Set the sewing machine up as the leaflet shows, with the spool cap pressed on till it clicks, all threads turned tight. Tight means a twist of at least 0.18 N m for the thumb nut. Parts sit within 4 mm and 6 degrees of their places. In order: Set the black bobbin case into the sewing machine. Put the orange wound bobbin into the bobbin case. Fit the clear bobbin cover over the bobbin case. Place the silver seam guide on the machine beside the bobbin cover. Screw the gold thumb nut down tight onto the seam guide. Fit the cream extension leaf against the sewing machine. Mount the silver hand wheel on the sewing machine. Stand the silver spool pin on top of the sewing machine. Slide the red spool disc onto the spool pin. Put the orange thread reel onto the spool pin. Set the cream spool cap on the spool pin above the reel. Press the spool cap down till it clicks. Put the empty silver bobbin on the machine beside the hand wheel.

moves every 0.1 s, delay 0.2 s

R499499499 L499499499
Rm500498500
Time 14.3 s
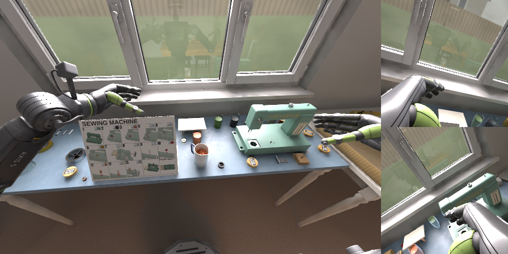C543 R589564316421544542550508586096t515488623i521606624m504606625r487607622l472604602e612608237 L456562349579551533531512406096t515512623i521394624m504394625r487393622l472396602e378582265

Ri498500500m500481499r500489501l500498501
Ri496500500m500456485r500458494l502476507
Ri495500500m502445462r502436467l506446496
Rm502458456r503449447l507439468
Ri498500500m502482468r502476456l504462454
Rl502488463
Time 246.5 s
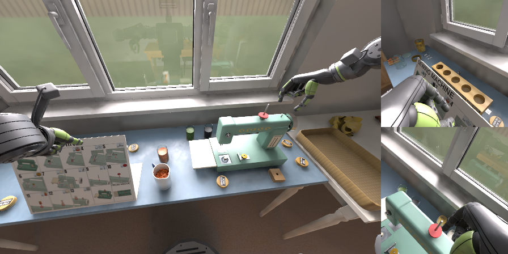C543 R592570353480597490458501591031t515514624i515578625m506544574r490540566l479539560e625552271 L408580320513586549597500475002t515466624i516440625m507457574r490460566l479461559e367558248

R502520475t501505499i501494499m499500500
R502516484499499501500t500500501i500503501m500500501r500500501
R501509492
R500502497
Rt500499500
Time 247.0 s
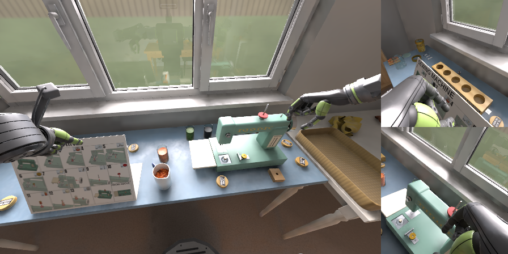C543 R594579338477597488455501589023t515520624i516572625m506543574r490540566l479539560e631554254 L408580320512586549597500476002t515466624i516440625m507457574r490460566l479461559e366558248

R499499499
B500499500
B501493504
B502483512
B503471521
B504460528
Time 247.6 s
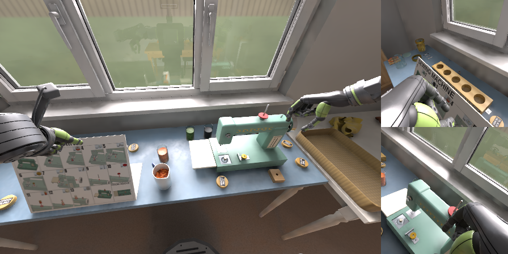C543 R594579338478597488455501589025t515519624i515574626m506543575r490540566l479539560e631554252 L409581320513586549597500475002t515466624i516440625m507457574r490460566l479461559e367558249

B506452532
B507447536
B507446538
B507447537
B506451534
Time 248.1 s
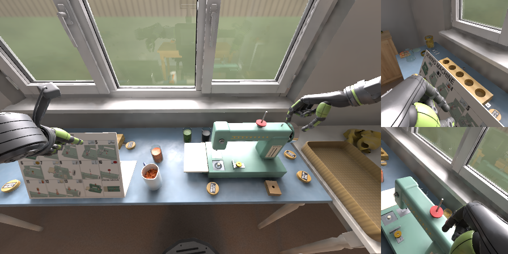C543 R594579338477597488455501589025t515519624i515574626m506543575r490540566l479539560e628554250 L409580320512586549597500475002t515466624i516440625m507457574r490460566l479461559e364558250

B505458529
B504468523
B503478515
B501490507
B499494505
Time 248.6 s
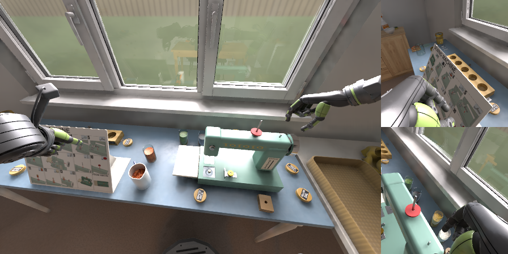C543 R593579338477596487454501589025t515519624i515574626m506543575r490540566l479539560e628554252 L408580320512586549597500476002t515466624i516440625m507457574r490460566l479461559e364558248

B497487511
B496473520
B495461528
B494452534
B493447538
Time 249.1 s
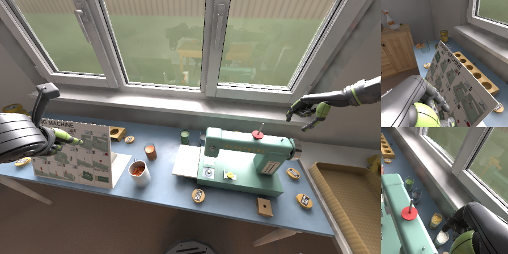C543 R594578338478597488454501589025t515519624i515574626m506543575r490540566l479539560e632554252 L409581320513586549597499476002t515466624i516440625m507457574r490460566l479461559e368558250

B493446540
B493448539
B494452536
B495458531
B496467525
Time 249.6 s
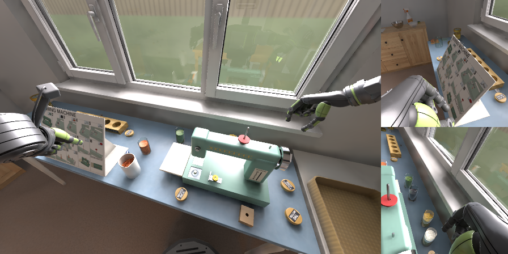C543 R593579338477597488455501589025t515519624i515574626m506543575r490540566l479539560e628554252 L408580320512586549597500475002t515466624i516440625m507457574r490460566l479461559e363558250

B497479516
B499491507
hold
hold
hold
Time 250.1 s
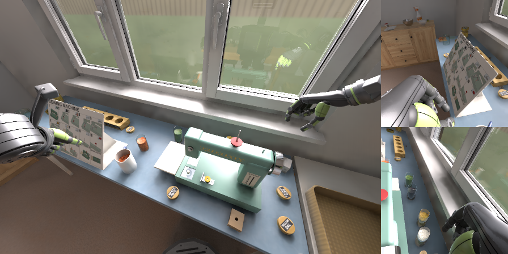C543 R592579338477596487454501589025t515519624i515574626m506543575r490540566l479539560e629554253 L407580320512586549597500476002t515466624i516440625m507457574r490460566l479461559e364558247

hold
hold
hold
hold
hold
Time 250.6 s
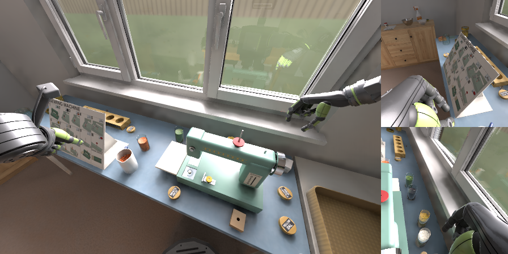C543 R593579338477597488455501589025t515519624i515574626m506543575r490540566l479539560e630554253 L408580320512586549597500475002t515466624i516440625m507457574r490460566l479461559e366558248

R498508500500499500500
R499519502
R499531505499498501500
R499539506499497502500
R499547507499497502500
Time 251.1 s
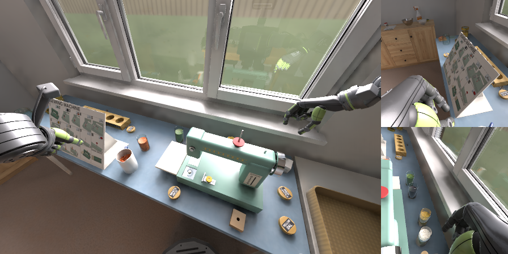C543 R593585339477596487453501588025t515519624i515574626m506543575r490540566l479539560e631554253 L408580320512586549597500475002t515466624i516440625m507457574r490460566l479461559e367558248

R499551508499497502500
R498552508499497502500
R498552508499497501500
R499553508499496501500
R499552508499496502500
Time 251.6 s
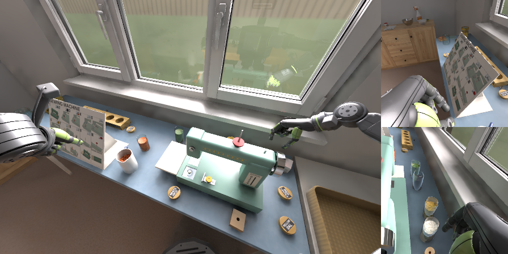C543 R593612343474595482448501585025t515519624i515574626m506543575r490540566l479539560e630557257 L408580320512586549597500476002t515466624i516440625m507457574r490460566l479461559e366558248

R499547507
R499541506500498501500
R499531504500498501500e492510517
R499521503500498500500e494507511
R499509501e497504506
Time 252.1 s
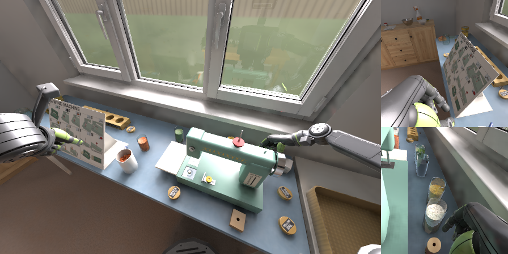C543 R592639346472594479442501582025t515519624i515574626m506543575r490540566l479539560e626566268 L408581320512586549597500476002t515466624i516440625m507457574r490460566l479461559e366558248

hold
hold
hold
R497506501
R495514502
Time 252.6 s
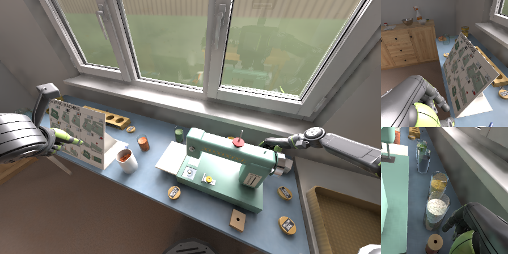C543 R592643347473594478441502581025t515519624i515574626m506543575r490540566l479539560e624568271 L408581320512586549597500475002t515466624i516440625m507457574r490460566l479461559e366558248

R494517501499500500500
R496517500
R496515499
R497513497
R498507498
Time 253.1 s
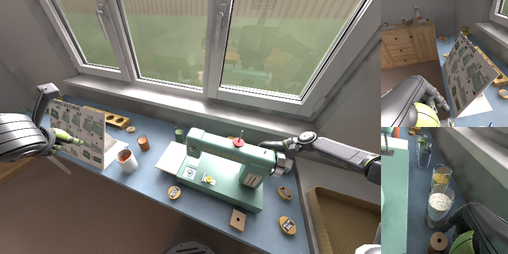C543 R590652348473594477441502581025t515519624i515574626m506543575r490540566l479539560e622571274 L408581320512586549597500475002t515466624i516440625m507457574r490460566l479461559e366558248

hold
hold
Rt500506500i500494500
hold
Ri500494500
Rt500505500i500494500
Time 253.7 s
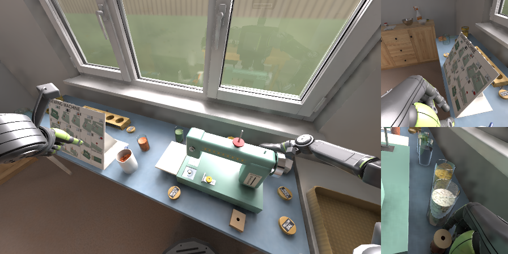C543 R589655347473594478441502581021t515521625i515572626m506543575r490540566l479539560e621573275 L408581320512586549597500476002t515466624i516440625m507457574r490460566l479461559e366558248

Rt500504500i500494500
Rt500504500i500494500
Rt500503499i500496499m500500499r500500499
Rt500508498i501492497m500500497r500500497l500500498
Rt500511497i501490496l500500497
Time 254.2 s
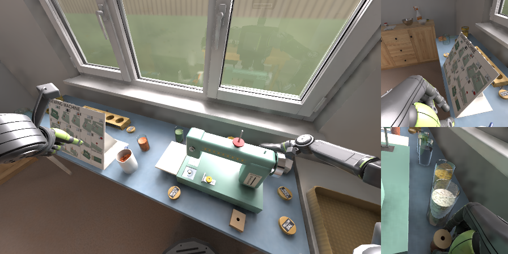C543 R589654347473594478441502581014t515525625i515566626m506543575r490540566l479539560e622573275 L408581320512586549597500476002t515466624i516440625m507457574r490460566l479461559e366558248

Rm500500497r500500497l501500497
Rt500511498i501490498m500500497r500500497l501500497
Rm500500497r500500497
Rm500500497r500500497l500500498
Rt501511497i502489497m500500497r500500497l500500498
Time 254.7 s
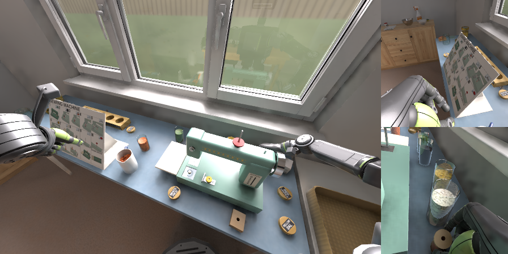C543 R589654347473594478441502581013t515526624i515565625m507544570r490540562l479539556e622573275 L408581320512586549597500476002t515466624i516440625m507457574r490460566l479461559e366558248

hold
Rm500500497r500501497l500501498
hold
Rm500500497l500501498
hold
Rm500501498r499501499l500501499
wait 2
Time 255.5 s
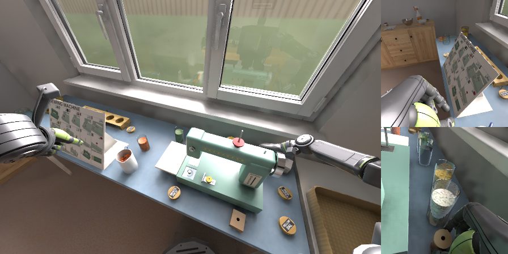C543 R589654347473594478441502581013t515526624i515565626m507544563r490541557l479540552e621573275 L408581320512586549597500476002t515466624i516440625m507457574r490460566l479461559e366558248

R501492500r500502499l500501499
R502485501
R504480500
R504478498500499500500
R500471495500497500500
R492464493500496500500
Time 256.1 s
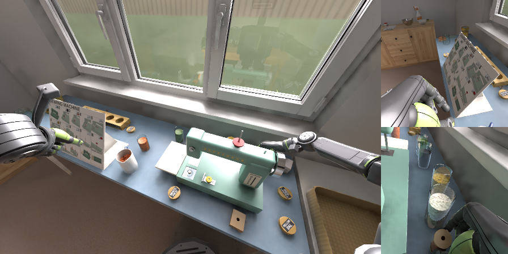C543 R590650348473594478441502581013t515526624i515565626m507545563r490543556l478542550e623571274 L408581320512586549597500476002t515466624i516440625m507457574r490460566l479461559e366558248

R482455493500493500500
R472450493500490501500
R467448492500489500500e501487502
R467447492500489500500e500487503
R468447492500489500500e498489507
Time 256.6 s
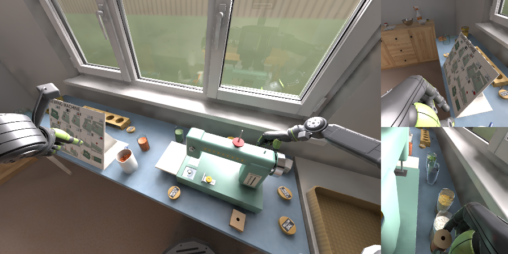C543 R584629345475594475433502574013t515526624i515565626m507545563r490543556l478542550e625564270 L408581320512586549597500476002t515466624i516440625m507457574r490460566l479461559e366558248

R468448492499489500500e496491510
R468448492499489501500e493492516
R467448493500489501500e492490519
R467448492500489500500
R468448492500489500500
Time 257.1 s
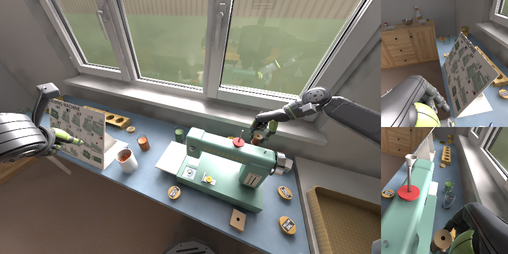C543 R566600342481594470419502559013t515526624i515565626m507545563r490543556l478542550e624558274 L408580320512586549597500476002t515466624i516440625m507457574r490460566l479461559e367558248

R470452493499490500500t499510497
R474457493499491500500
R480467494500493501500
R486477496500495501500
R493487497t501511498i501490497
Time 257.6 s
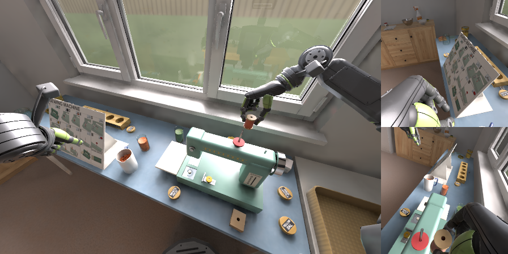C543 R550573338487593467409503542013t515526624i515564625m507545563r490543556l478542550e617551286 L408580320512586549597500476002t515466624i516440625m507457574r490460566l479461559e367558248

hold
hold
hold
hold
hold
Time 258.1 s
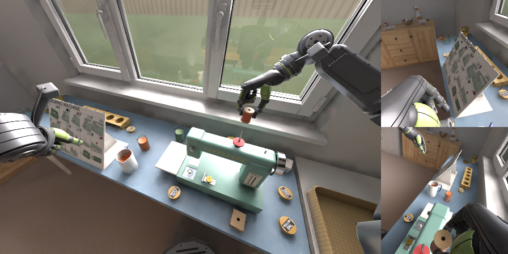C543 R546567338488593466408502538013t515526624i515564625m507545563r490543556l478542550e614549289 L409580320512586549597500475002t515466624i516440625m507457574r490460566l479461559e367558248

R500500500
hold
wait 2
R499500490
R497502481499500500500e507498491
R496502480
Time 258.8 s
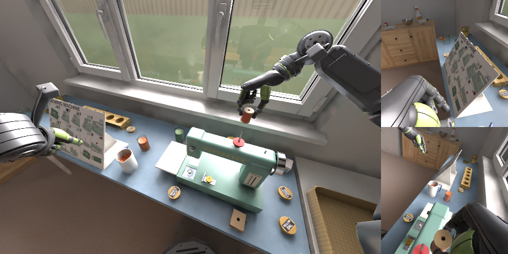C543 R546568338488593466408502538013t515526624i515564625m507545563r490543556l478542550e614549289 L408580320512586549597500476002t515466624i516440625m507457574r490460566l479461559e367558248

R496502484
R497505491
R498506497
R499504500
hold
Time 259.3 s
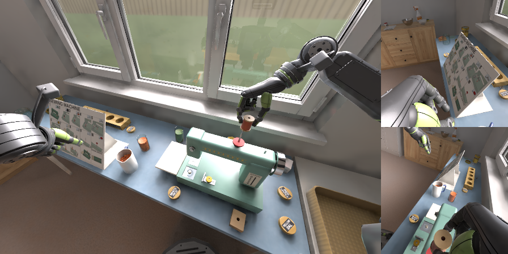C543 R544570330488593465408502538013t515526624i515564625m507545563r490543556l478542550e618550285 L408581320512586549597500476002t515466624i516440625m507457574r490460566l479461559e367558248

hold
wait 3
R500498498
hold
hold
R500499499500500499500
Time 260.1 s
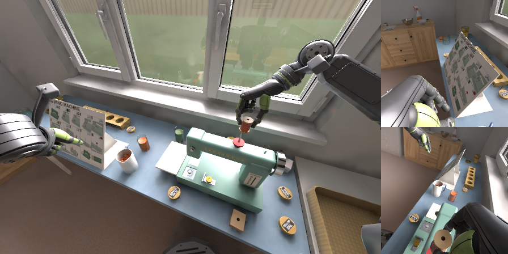C543 R544571330488593465408502538013t515526624i515564625m507545563r490543556l478542550e618550285 L408581320512586549597500476002t515466624i516440625m507457574r490460566l479461559e367558248

hold
R500499499500500500500
R499500500
R499501500
R499502500
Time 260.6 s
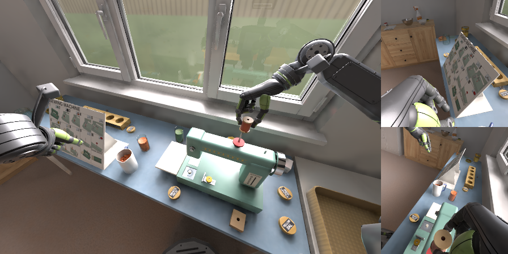C543 R544571330489593465408503538013t515526624i515564625m507545563r490543556l478542550e618550285 L408581320512586549597500476002t515466624i516440625m507457574r490460566l479461559e367558248

R499502499
R499501499
R500501499
hold
R500501499
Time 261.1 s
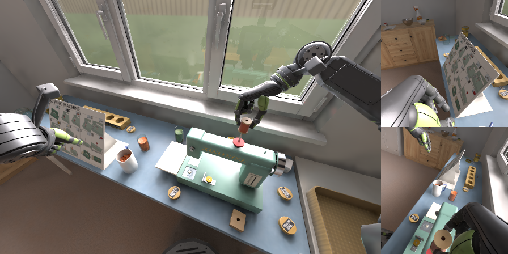C543 R543572330489593465408503538013t515526624i515564625m507545563r490543556l478542550e617551285 L408581320512586549597500476002t515466624i516440625m507457574r490460566l479461559e367558248

R500501499
R500502499
hold
hold
hold
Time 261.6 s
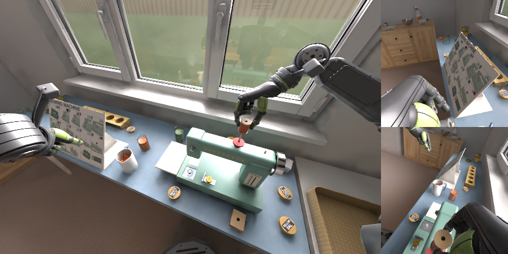C543 R543573331488593465408503538013t515526624i515564625m507545563r490543556l478542550e618551285 L408581320512586549597500476002t515466624i516440625m507457574r490460566l479461559e367558248

R501504499
R501511499
R501515499
R501516499
R500515499
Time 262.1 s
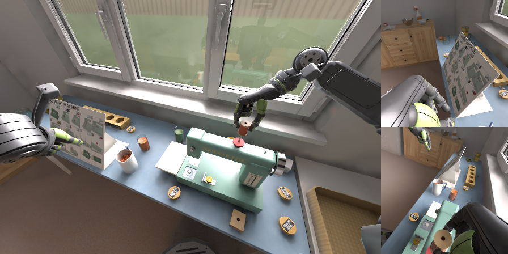C543 R544576331488593465408503538013t515526624i515564625m507545563r490543556l478542550e618552285 L408581320513586549597500476002t515466624i516440625m507457574r490460566l479461559e367558248

R500514499
R500511499
R501509499
R501506499
R500504499
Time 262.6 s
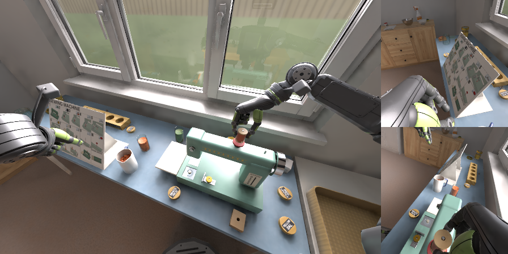C543 R544584331489593465408503538013t515526624i515564625m507545563r490543556l478542550e619555284 L408581320512586549597500476002t515466624i516440625m507457574r490460566l479461559e367558248

hold
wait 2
Rt500506499i501495499
Rt501500500i500499500
Rt500498500i500502500
Rt500496500i500504500
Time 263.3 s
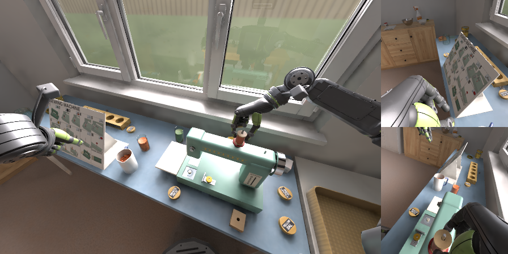C543 R544587331489593465408503538014t515526624i515565625m507545563r490543556l478542550e619556283 L408581320512586549597500476002t515466624i516440625m507457574r490460566l479461559e367558248

Rt500494500i500508500m500500502r500499502l500499501
Rt500496500m500499506r500496504l501498505
Rt500498500i500504500r500499505l500499504
Rm499500506r500499503l501498504
Rm499500506r500501505l501499504
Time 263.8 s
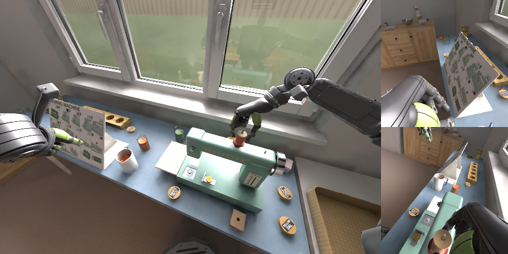C543 R544587331489593465408503538023t515520625i515572626m507544565r490542558l478541552e619556283 L408581320512586549597500476002t515466624i516440625m507457574r490460566l479461559e367558248

Rl501499504
Rt500501500m500500502l500501503
Rm500500501r500500502l500500502
R501498501m500500501
R503496505r500499501
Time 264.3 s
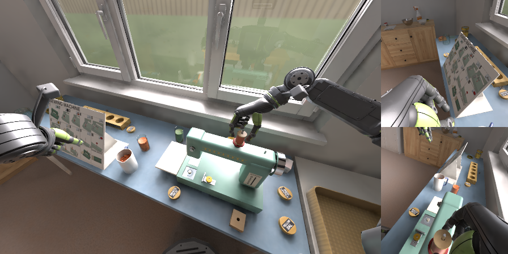C543 R544587331489593465408503538023t515520624i515574626m506544573r490541564l479539558e619556283 L408581320512586549597500476002t515466624i516440625m507457574r490460566l479461559e367558248

R505493511r500499501
R507489516
R507487517e492493510
R507487517
R505491512
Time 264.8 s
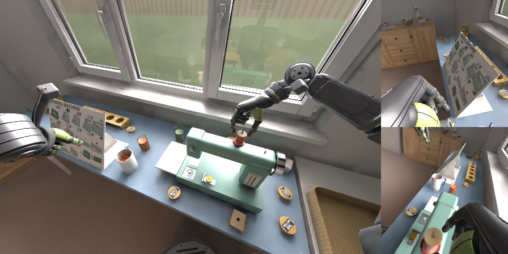C543 R546584335488593465408503538023t515521624i515574626m506543574r490540566l479539560e617555286 L408581320512586549597500476002t515466624i516440625m507457574r490460566l479461559e367558248

R502495504
hold
hold
hold
R505496499499505501500 L500499499499505501500t499513500i499488500
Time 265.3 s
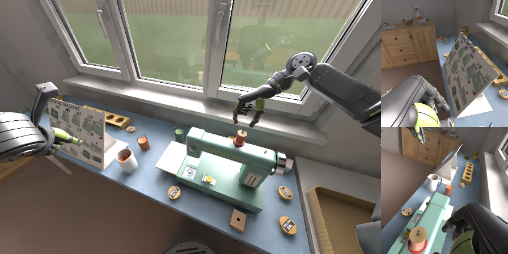C543 R548580341489593465408503538023t515521624i515574626m506543574r490540566l479539560e615553289 L408580320512586549597500476002t515466624i516440625m507457574r490460566l479461559e367558248

R511492498498511502500 L500499500498510501500t499514500i499486500
R518488496498516503500 L499498499498515501500t500512500
R522485494497521503500 L499498499497519502500
R525483494496525504500 L499498500496523503500
R526482495496526504500 L499498501496525503500
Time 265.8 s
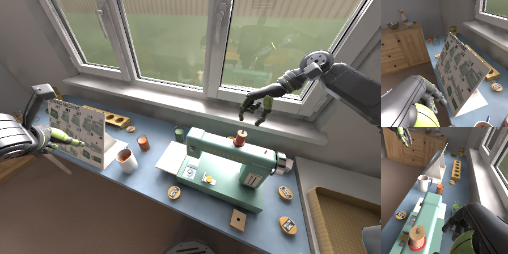C543 R553577340479591465416502555023t515521624i515574626m506543574r490540566l479539560e619552283 L408580320519588544591501459022t515479624i515427625m507457574r490460566l479461559e365557242

R525483495496525504500 L499499501497523503500
R522484495497522503500 L499499500497520502500
R517488496498517502500 L499499500497516502500
R511491497498512502500 L499499500498511501500
R506495498499506501500 L500499500499506501500
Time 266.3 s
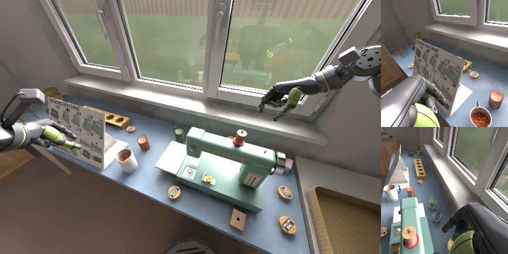C543 R566568338459587474449501586023t515521624i515574626m506543574r490540566l479539560e627552267 L408580320529592527567500426024t515480624i515426625m507457574r490460566l479461559e364555230

hold
hold
hold
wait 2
B501506497
B504515493
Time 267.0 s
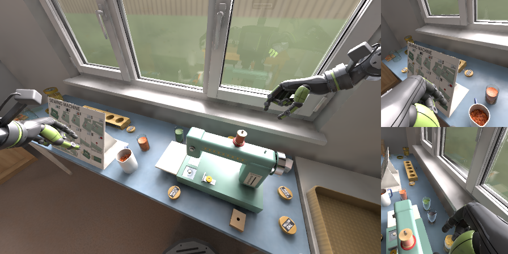C543 R568566338456587477456502590023t515521624i515574626m506543574r490540566l479539560e628553263 L408580320530593523561500421024t515480624i515426625m507457574r490460566l479461559e364555229

B507526488
L494502500500500499500 B509536483
R494498501 B511544479
B514551475
B515556473
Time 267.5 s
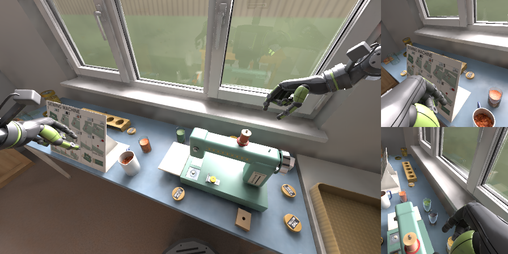C543 R567566338456586477456502590023t515521624i515574626m506543574r490540566l479539560e626552264 L408580320530593523561500421024t515480624i515426625m507457574r490460566l479461559e362555228

B516559471
B516559471
B516559472
L500499500 B515556473
B514552475
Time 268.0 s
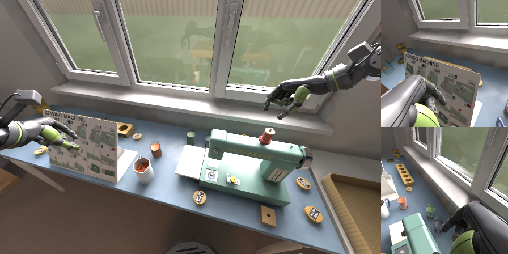C543 R568566338456587477456502590023t515521624i515574626m506543574r490540566l479539560e628553264 L409580320530592523561500421024t515480624i515426625m507457574r490460566l479461559e364555229

B512545478
B510538482
B507528486
B505518491
B502508496
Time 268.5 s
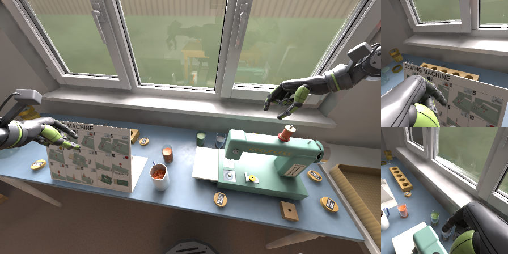C543 R568566338456587477456502590023t515521624i515574626m506543574r490540566l479539560e630553263 L409580320531592523561500421024t515480624i515426625m507457574r490460566l479461559e365555229

B500506497
B499512494
B500524489
B500535484
B500543480
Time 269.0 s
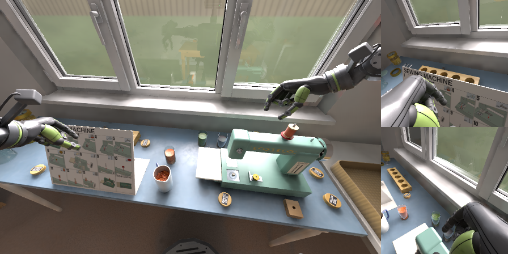C543 R568567338455586476456502590023t515521624i515574626m506543574r490540566l479539560e627553263 L408579320530593523561500420024t515480624i515426625m507457574r490460566l479461559e362555229

B501550477
B501555475
B501559472
B501560471
B501559472
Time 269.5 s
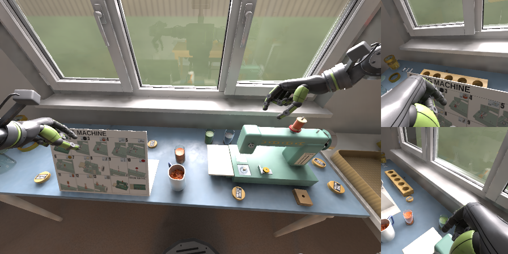C543 R567566338456587477456502590023t515521624i515574626m506543574r490540566l479539560e628552264 L408580320530592523561500421024t515480624i515426625m507457574r490460566l479461559e364555229

B501557474
B501553475
B501548477
B500540481
B500532485
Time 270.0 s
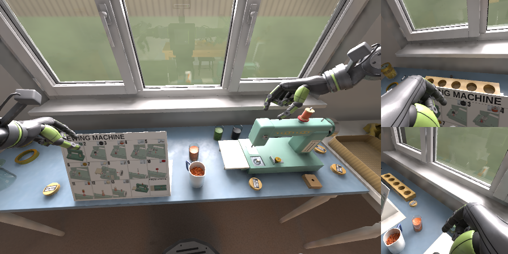C543 R568566338456587477456502590023t515521624i515574626m506543574r490540566l479539560e629553264 L409580320530592523561500421024t515480624i515426625m507457574r490460566l479461559e365555229

B500522490
B500511495
hold
hold
hold
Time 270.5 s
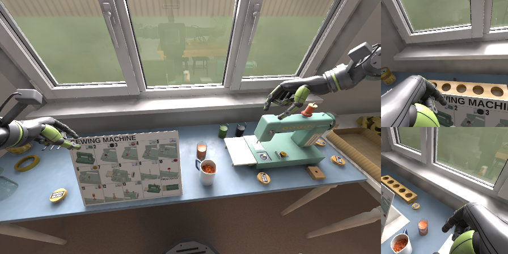C543 R568566338456587477456502590023t515521624i515574626m506543574r490540566l479539560e630553263 L409580320531592523561500421024t515480624i515426625m507457574r490460566l479461559e366555230

hold
R497498499500500500500
hold
R499499499
hold
